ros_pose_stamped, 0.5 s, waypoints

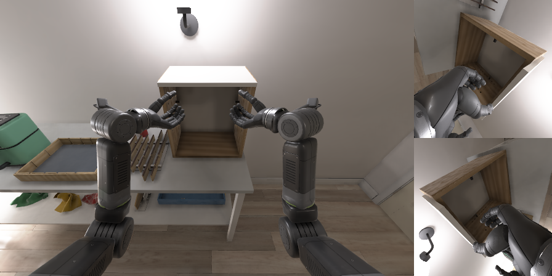R 567 -114 419, 76 57 32, 39 0 -92, 50, tips 15 15 124, 21 80 125, 4 80 125, -12 81 122, -27 83 109. L 566 113 417, 75 -58 32, -39 0 92, 49, tips 15 -16 124, 21 -79 125, 4 -80 125, -13 -81 122, -27 -83 110. Base. Head 0 38. Camera 80 0 640, 78 0 -62, 0 -100 0
right_pose: {position: {x: 0.5668, y: -0.1139, z: 0.4187}, orientation: {x: -0.549, y: 0.197, z: -0.448, w: 0.678}}
right_gripper: {position: 0.0496}
right_thumb: {thumb_x: 0.0150, thumb_y: 0.0153, thumb_z: 0.1245}
right_index: {index_x: 0.0209, index_y: 0.0798, index_z: 0.1252}
right_middle: {middle_x: 0.0041, middle_y: 0.0798, middle_z: 0.1247}
right_ring: {ring_x: -0.0124, ring_y: 0.0813, ring_z: 0.1218}
right_little: {little_x: -0.0273, little_y: 0.0831, little_z: 0.1090}
left_pose: {position: {x: 0.5657, y: 0.1125, z: 0.4167}, orientation: {x: 0.551, y: 0.194, z: 0.445, w: 0.679}}
left_gripper: {position: 0.0488}
left_thumb: {thumb_x: 0.0150, thumb_y: -0.0156, thumb_z: 0.1244}
left_index: {index_x: 0.0206, index_y: -0.0787, index_z: 0.1255}
left_middle: {middle_x: 0.0041, middle_y: -0.0801, middle_z: 0.1251}
left_ring: {ring_x: -0.0125, ring_y: -0.0813, ring_z: 0.1218}
left_little: {little_x: -0.0274, little_y: -0.0833, little_z: 0.1096}
base: {forward: 0.0000, left: 0.0000, turn_left: 0.000}
head: {pan: 0.000, tilt: 0.664}

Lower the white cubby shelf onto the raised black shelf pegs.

right_pose: {position: {x: 0.5946, y: -0.1132, z: 0.4415}, orientation: {x: -0.498, y: 0.287, z: -0.410, w: 0.708}}
right_gripper: {position: 0.0516}
right_thumb: {thumb_x: 0.0151, thumb_y: 0.0135, thumb_z: 0.1246}
right_index: {index_x: 0.0209, index_y: 0.0799, index_z: 0.1253}
right_middle: {middle_x: 0.0041, middle_y: 0.0803, middle_z: 0.1244}
right_ring: {ring_x: -0.0124, ring_y: 0.0817, ring_z: 0.1217}
right_little: {little_x: -0.0271, little_y: 0.0830, little_z: 0.1089}
left_pose: {position: {x: 0.5952, y: 0.1092, z: 0.4407}, orientation: {x: 0.501, y: 0.286, z: 0.408, w: 0.708}}
left_gripper: {position: 0.0521}
left_thumb: {thumb_x: 0.0149, thumb_y: -0.0130, thumb_z: 0.1244}
left_index: {index_x: 0.0206, index_y: -0.0801, index_z: 0.1256}
left_middle: {middle_x: 0.0041, middle_y: -0.0812, middle_z: 0.1253}
left_ring: {ring_x: -0.0126, ring_y: -0.0811, ring_z: 0.1218}
left_little: {little_x: -0.0272, little_y: -0.0833, little_z: 0.1096}
base: {forward: 0.0001, left: 0.0000, turn_left: 0.000}
